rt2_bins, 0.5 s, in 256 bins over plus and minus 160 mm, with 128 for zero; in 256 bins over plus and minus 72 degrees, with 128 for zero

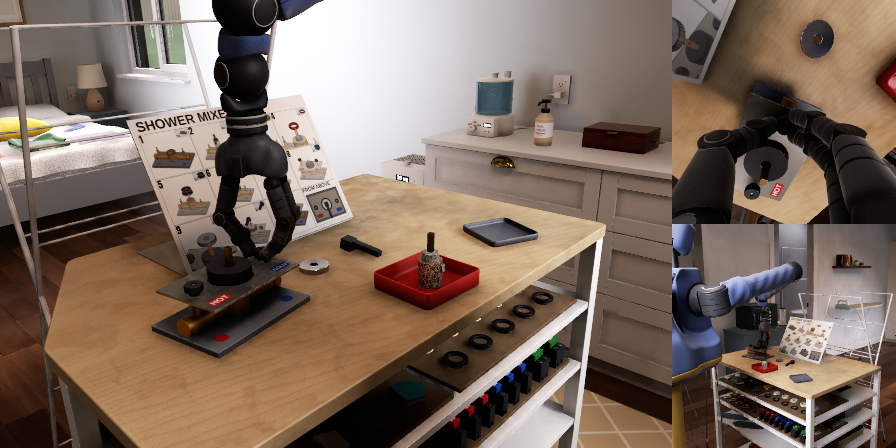R 784 41 91, -2 -1 -100, -96 -28 2, 12, tips 0 -19 176, 15 15 177, -15 16 177. Camera 233 694 420, 50 -80 -33, -85 -52 -4

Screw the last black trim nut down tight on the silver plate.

0 128 126 128 128 128 32 254 128 128 128 128 128 128 128 128 128
